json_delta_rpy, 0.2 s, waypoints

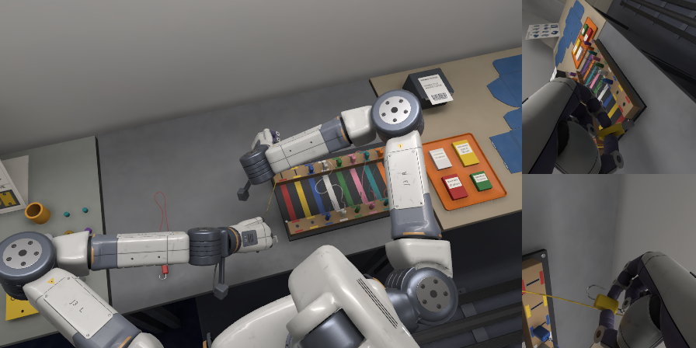R 558 -163 956, 6 -74 -67, 93 29 -23, 4, tips 18 33 106, 18 60 108, 6 45 66, -10 42 60, -21 41 54. L 338 -12 956, 34 -13 -93, 21 98 -6, 2, tips 18 -34 106, 19 -58 108, 6 -44 67, -10 -41 59, -21 -41 54. Base. Camera 44 86 1936, 43 -16 -89, -34 -94 0

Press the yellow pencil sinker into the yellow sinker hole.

{"right": {"position": {"x": -12.6, "y": -18.4, "z": -11.7}, "rotation": {"roll": -5.4, "pitch": -4.6, "yaw": -4.8}, "grip": 0.01, "thumb": {"thumb_x": -0.1, "thumb_y": 1.1, "thumb_z": -1.0}, "index": {"index_x": 0.1, "index_y": -3.6, "index_z": -1.9}, "middle": {"middle_x": 0.0, "middle_y": 0.1, "middle_z": -1.4}, "ring": {"ring_x": -0.1, "ring_y": 0.0, "ring_z": 0.1}, "little": {"little_x": 0.4, "little_y": 0.0, "little_z": 0.0}}, "left": {"position": {"x": 2.1, "y": -43.5, "z": 4.4}, "rotation": {"roll": -2.9, "pitch": -10.3, "yaw": -1.7}, "grip": 0.00, "thumb": {"thumb_x": 0.0, "thumb_y": -3.0, "thumb_z": -1.0}, "index": {"index_x": 0.0, "index_y": 3.0, "index_z": -0.8}, "middle": {"middle_x": 0.0, "middle_y": 0.0, "middle_z": -0.1}, "ring": {"ring_x": -0.2, "ring_y": 0.4, "ring_z": 0.5}, "little": {"little_x": 0.7, "little_y": 0.3, "little_z": 0.3}}, "base": {"forward": 0.0, "left": 0.1, "turn_left": 0.0}}
